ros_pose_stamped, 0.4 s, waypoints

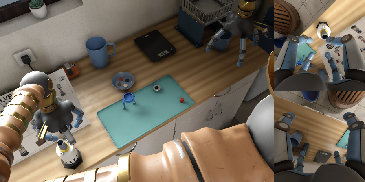R 424 -421 217, 0 0 -100, 64 77 0, 195, tips 0 -110 179, 109 0 179, 0 109 179, -109 0 179. L 640 371 227, 0 0 -100, 16 99 0, 68, tips 0 44 178, 44 0 178, 0 -43 178, -44 0 179. Camera 131 458 1050, 43 -39 -81, -72 -69 -5
right_pose: {position: {x: 0.4239, y: -0.4211, z: 0.2170}, orientation: {x: -0.341, y: -0.940, z: -0.002, w: 0.001}}
right_gripper: {position: 0.1954}
right_thumb: {thumb_x: 0.0000, thumb_y: -0.1096, thumb_z: 0.1789}
right_index: {index_x: 0.1094, index_y: 0.0000, index_z: 0.1790}
right_middle: {middle_x: 0.0000, middle_y: 0.1094, middle_z: 0.1790}
right_ring: {ring_x: -0.1094, ring_y: 0.0000, ring_z: 0.1790}
left_pose: {position: {x: 0.6403, y: 0.3706, z: 0.2272}, orientation: {x: 0.081, y: 0.997, z: 0.000, w: 0.001}}
left_gripper: {position: 0.0680}
left_thumb: {thumb_x: 0.0000, thumb_y: 0.0442, thumb_z: 0.1784}
left_index: {index_x: 0.0438, index_y: -0.0003, index_z: 0.1785}
left_middle: {middle_x: -0.0001, middle_y: -0.0433, middle_z: 0.1784}
left_ring: {ring_x: -0.0437, ring_y: 0.0005, ring_z: 0.1786}

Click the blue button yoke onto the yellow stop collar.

right_pose: {position: {x: 0.4245, y: -0.4217, z: 0.2165}, orientation: {x: -0.341, y: -0.940, z: -0.002, w: 0.001}}
left_pose: {position: {x: 0.6440, y: 0.2296, z: 0.2080}, orientation: {x: -0.067, y: 0.998, z: -0.001, w: -0.001}}
left_gripper: {position: 0.0682}
left_thumb: {thumb_x: 0.0000, thumb_y: 0.0443, thumb_z: 0.1784}
left_index: {index_x: 0.0440, index_y: -0.0004, index_z: 0.1784}
left_middle: {middle_x: -0.0001, middle_y: -0.0437, middle_z: 0.1786}
left_ring: {ring_x: -0.0441, ring_y: 0.0004, ring_z: 0.1787}
